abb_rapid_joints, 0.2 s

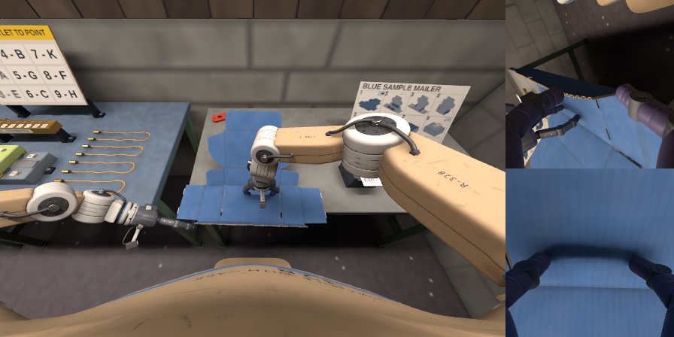R joints 77 -8 -107 67 -68 -16 77, 393 -28 818, 16 0 -99, 3 100 1, 72, tips 0 -44 146, 0 44 146. L joints 63 69 -108 111 -23 20 17, 253 214 865, -2 -78 -63, 28 60 -75, 47, tips 0 32 146, 0 -31 146. Torso joints 552. Base. Head 0 54. Camera 88 3 1412, 58 0 -81, 0 -100 0
T_ROB_R: MoveAbsJ [76.7,-8.0,-107.1,67.3,-68.2,-15.9,77.4], vmax, fine, tool0;
T_ROB_R: g_MoveTo 71.9;
T_ROB_R: Set_thumb [0.0,-44.4,145.9];
T_ROB_R: Set_index [0.0,44.1,146.4];
T_ROB_L: MoveAbsJ [63.3,69.0,-108.3,111.2,-23.4,19.7,17.2], vmax, fine, tool0;
T_ROB_L: g_MoveTo 47.0;
T_ROB_L: Set_thumb [0.0,32.2,145.9];
T_ROB_L: Set_index [0.0,-31.4,146.4];
Set_torso [552.3];
Set_base [0.0,0.0,0.0];
Set_head [-0.1,54.3];

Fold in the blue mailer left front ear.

T_ROB_R: MoveAbsJ [75.8,-8.6,-108.1,65.7,-67.4,-15.9,76.5], vmax, fine, tool0;
T_ROB_R: g_MoveTo 80.8;
T_ROB_R: Set_thumb [0.0,-46.4,146.3];
T_ROB_R: Set_index [0.0,51.0,147.5];
T_ROB_L: MoveAbsJ [60.8,67.3,-107.6,109.9,-21.8,19.6,25.3], vmax, fine, tool0;
T_ROB_L: g_MoveTo 47.1;
T_ROB_L: Set_index [0.0,-31.7,146.2];
